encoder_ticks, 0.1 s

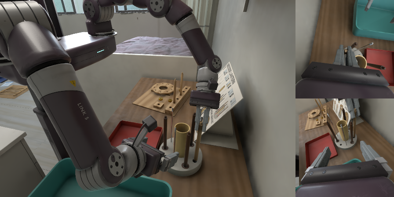R joints 13 57 57 31 -118 -67 -142, 507 -109 226, 5 82 -57, 100 -7 -1, 94. L joints 1 69 24 52 61 46 52, 582 55 211, 13 -63 -76, -98 -19 0, 13. Torso joints 905. Base. Camera 666 -402 598, -46 72 -52, 86 51 -4
2200,2696,2699,2406,703,1287,428,94,2058,2833,2318,2636,2744,2575,2638,13,905,0,0,2048

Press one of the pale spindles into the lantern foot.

2200,2697,2699,2405,703,1287,429,94,2059,2832,2318,2636,2744,2575,2637,0,905,0,0,2048
